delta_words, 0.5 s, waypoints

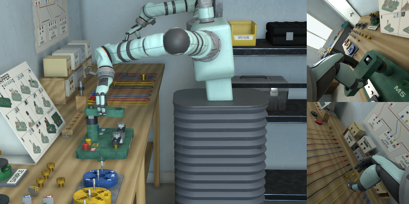R -115 399 2663, 0 100 0, -96 0 -29, 39, tips 13 14 104, 20 65 106, 5 65 106. L -180 484 1721, 10 100 0, 9 -1 100, 34, tips 13 -16 104, 20 -63 106, 6 -63 106. Base. Camera 617, 0 26 97, 100 1 0

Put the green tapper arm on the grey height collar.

R right 1 open 1t500500500i500500500 L up 3 away 1 tipright 4 close 15t500476494i499513497m499513495 B500500500
